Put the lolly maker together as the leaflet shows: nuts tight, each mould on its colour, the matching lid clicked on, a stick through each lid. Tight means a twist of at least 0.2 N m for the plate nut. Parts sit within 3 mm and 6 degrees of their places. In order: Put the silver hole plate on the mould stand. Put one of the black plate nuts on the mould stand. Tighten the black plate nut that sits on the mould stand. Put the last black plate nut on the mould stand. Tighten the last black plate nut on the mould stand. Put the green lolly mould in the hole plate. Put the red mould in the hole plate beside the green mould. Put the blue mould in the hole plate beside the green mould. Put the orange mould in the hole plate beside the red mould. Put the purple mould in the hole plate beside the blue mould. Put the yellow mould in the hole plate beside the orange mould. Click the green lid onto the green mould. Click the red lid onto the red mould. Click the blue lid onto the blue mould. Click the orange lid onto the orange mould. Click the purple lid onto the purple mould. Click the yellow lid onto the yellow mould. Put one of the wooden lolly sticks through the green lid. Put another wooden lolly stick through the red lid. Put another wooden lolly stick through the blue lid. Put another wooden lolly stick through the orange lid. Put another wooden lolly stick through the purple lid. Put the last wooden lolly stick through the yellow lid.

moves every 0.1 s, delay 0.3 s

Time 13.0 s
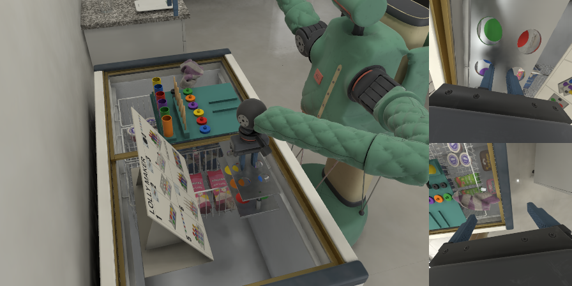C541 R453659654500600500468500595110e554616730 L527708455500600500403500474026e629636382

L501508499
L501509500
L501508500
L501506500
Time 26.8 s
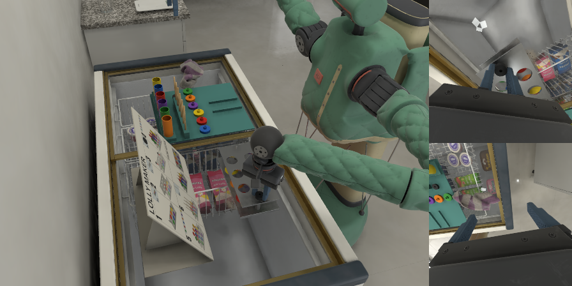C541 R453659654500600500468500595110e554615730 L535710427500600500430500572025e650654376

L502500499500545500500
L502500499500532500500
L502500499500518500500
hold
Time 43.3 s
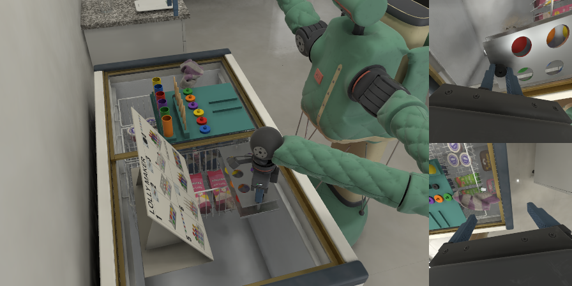C541 R453659654500600500468500595110e554615730 L534711427500600500525500597024e650657375

hold
hold
L501498501500492500500
L501498501500479500500
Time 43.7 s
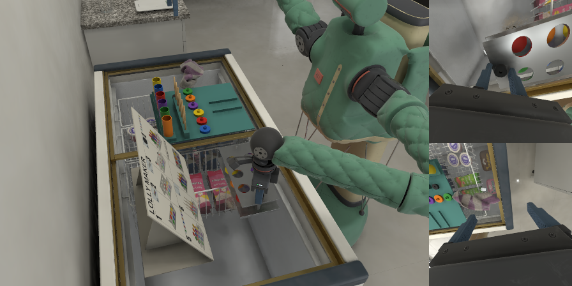C541 R453659653500600500468500595110e554615730 L534711427500600500525500597036e650657375

L501499500500464500500
L501499500500452500500e495496501
L501499500500446500500
L501498500500443500500
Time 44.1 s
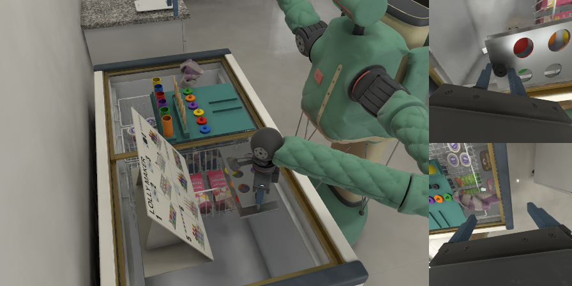C541 R453659653500600500468500595110e554615730 L534711427500600500505500600036e650658375

L501499500500442500500e494496501
L501499500500443500500
L501498500500442500500e495495501
L501499500500441500500
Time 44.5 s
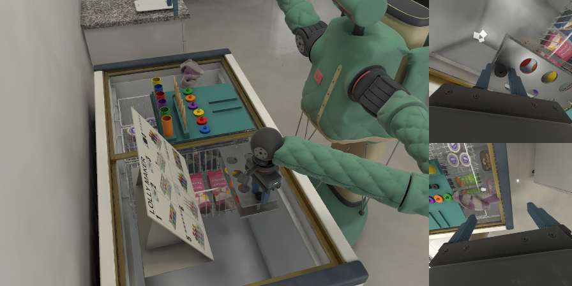C541 R453659654500600500468500595110e554615730 L534711427500600500433500574036e650657376

L501498500500443500500e495495501
L501499500500442500500
L501498500500442500500
L501499500500442500500e495495501
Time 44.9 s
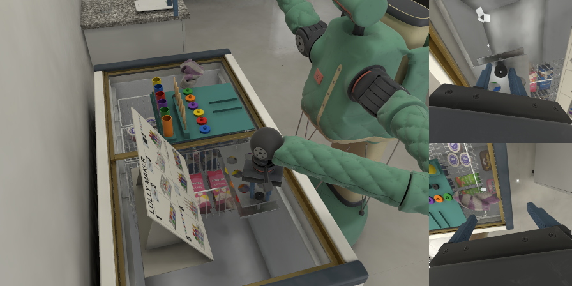C541 R453659654500600500468500595110e554615730 L534711427500600500400500501036e650655376

L501499500500442500500
L501499500500443501500
L501499500500442500500e497497500
L501498500500443500500
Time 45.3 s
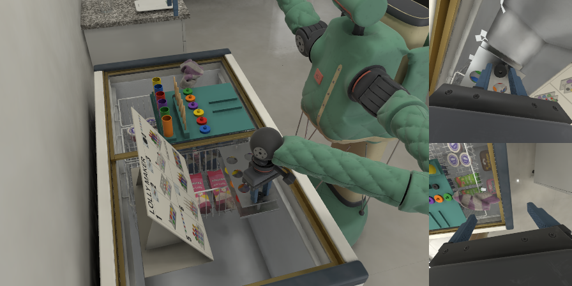C541 R453659653500600500468500595110e554615730 L534711427500600500425500434036e650655376

L501498501500443500500e495494501
L501500501500442500500
L501499500500442500500
L501499500500442500500e496495501
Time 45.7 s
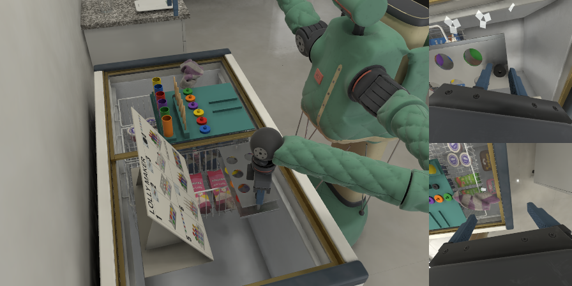C541 R453659653500600500468500595110e554615730 L534711427500600500508500400036e650654376

L501498500500442500500
L501498500500443500500
L501499500500442500500e495495501
L501499500500442500500
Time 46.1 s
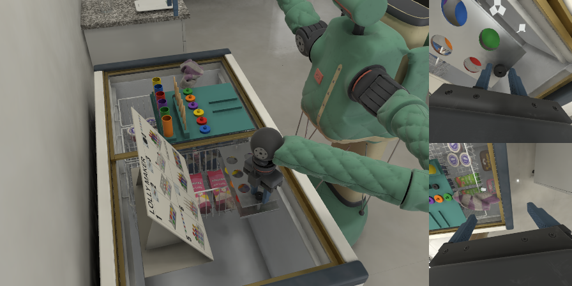C541 R453659653500600500468500595110e554615730 L534711427500600500579500438036e650652376

L501498500500443500500e494492502
L501499500500442499500
L501499500500449500500
L501499500500459500500
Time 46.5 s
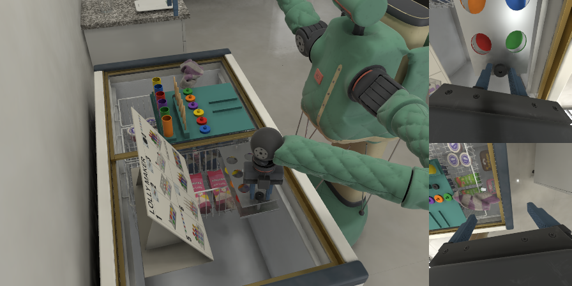C541 R453659653500600500468500595110e554615730 L534711427500600500598500517036e651651377

L501499500500473500500
L501498500500488500500
hold
hold
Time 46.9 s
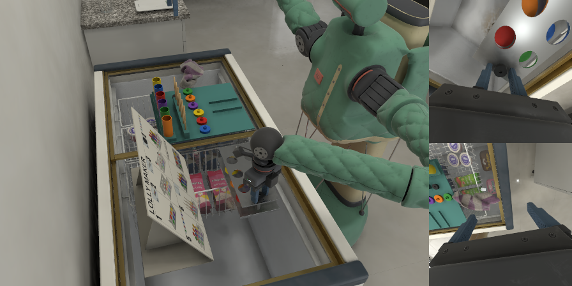C541 R453659654500600500468500595110e554615730 L534711427500600500570500571036e650651377

hold
L501499500500500500464
hold
hold
hold
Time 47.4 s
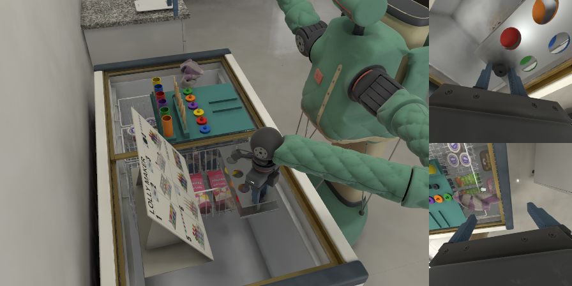C541 R453659653500600500468500595110e554615730 L534711427500600500562500578036e650651377

L501499500500508500500e495495501
L501499500500521500500
L501499500500535500500
L501499500500548500500e495501500
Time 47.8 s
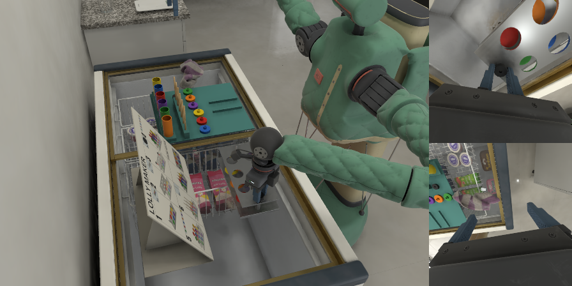C541 R453659654500600500468500595110e554615730 L534711427500600500563500578026e650650377

L501499500500555500500
L501499500500557500500e495500500
L501499500500557500500
L501499500500559500500
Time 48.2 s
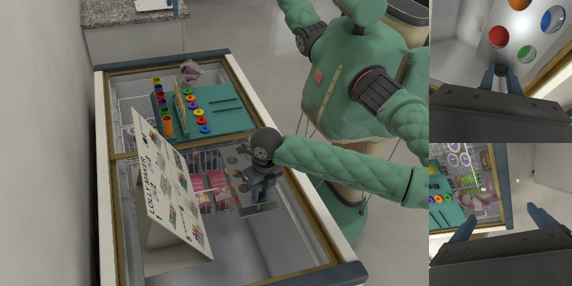C541 R453659653500600500468500595110e554615730 L534711427500600500591500542026e650651377

L502499500500559500500e496501500
L502499500500557500500
L502499500500557500500
L502499500500558500500e494501500
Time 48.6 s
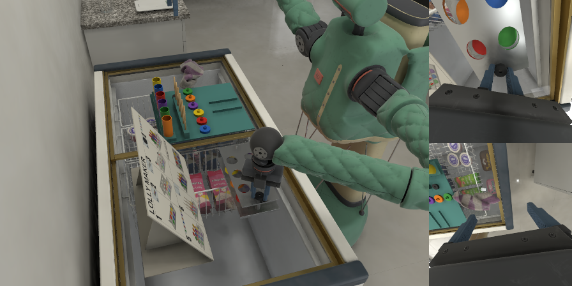C541 R453659654500600500468500595110e554615730 L534711427500600500588500452026e650653376

L502499500500557500500
L502499500500559500500e496499500
L502499500500559500500
L502499500500558500500
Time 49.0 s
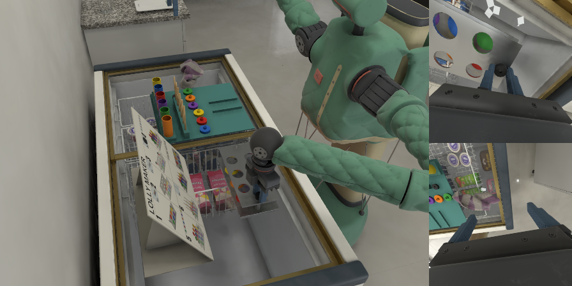C541 R453658654500600500468500595110e554615730 L534711427500600500525500403026e650654376

L502499499500557500500e495501500
L502499499500557500500
L502499499500558500500e496500500
L502499499500558500500
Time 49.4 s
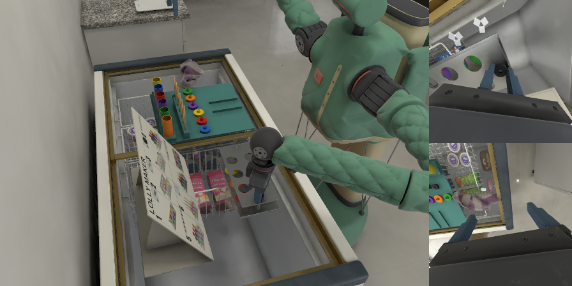C541 R453659654500600500468500595110e554615730 L534711427500600500445500417026e650655376

L502499499500559500500e495500500
L502499499500557500500
L502499499500557500500e496499500
L501500499500558500500
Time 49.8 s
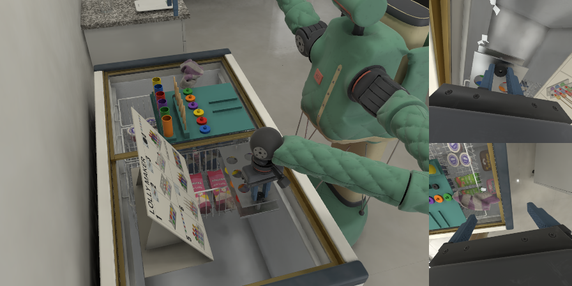C541 R453659654500600500468500595110e554615730 L534711427500600500401500485026e650656376

L501500499500559500500
L501500499500558500500e495500500
L501500499500558500500
L501500499500558500500
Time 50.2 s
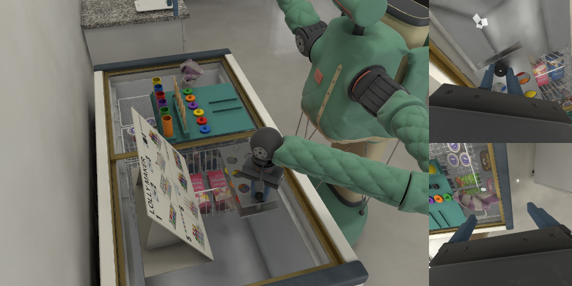C541 R453659654500600500468500595110e554615730 L534711427500600500422500562026e650657376

L501500499500552500500e495501500
L501500499500540500500
L501500499500526500500
L501499500500512500500
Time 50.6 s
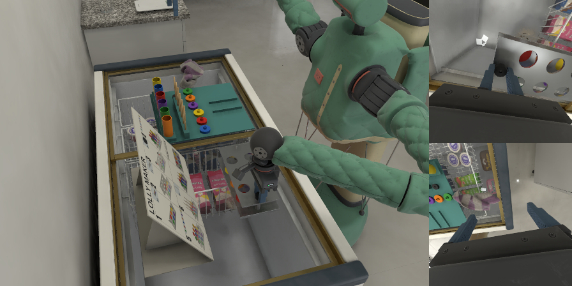C541 R453659654500600500468500595110e554615730 L534711427500600500493500600026e650657375

hold
hold
L501499500500500500510
hold
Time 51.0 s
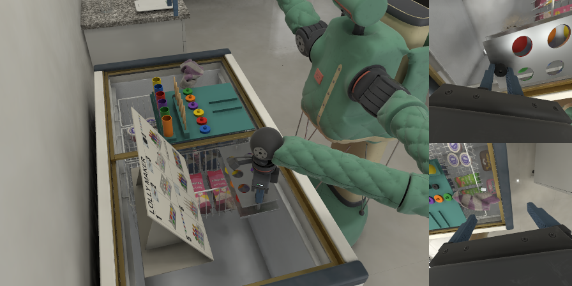C541 R453659654500600500468500595110e554615730 L534711427500600500524500597026e650657375

hold
hold
L501499500500498500500
L501499500500487501500
